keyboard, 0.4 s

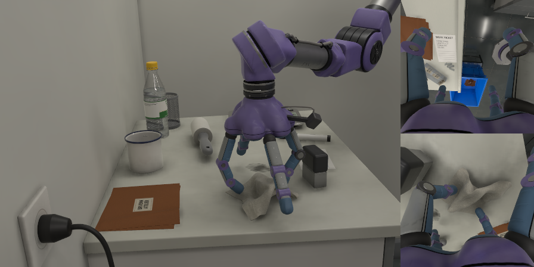R 100 384 814, 0 100 0, -98 0 -18, 70, tips 0 -45 179, 145 0 158, 0 45 179, -145 0 158. L 543 221 404, 0 100 0, -77 0 64, 195, tips 0 110 179, 110 0 179, 0 -110 179, -110 0 179. Camera 408, -2 32 95, 100 6 0

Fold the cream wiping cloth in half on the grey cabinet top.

R> f7
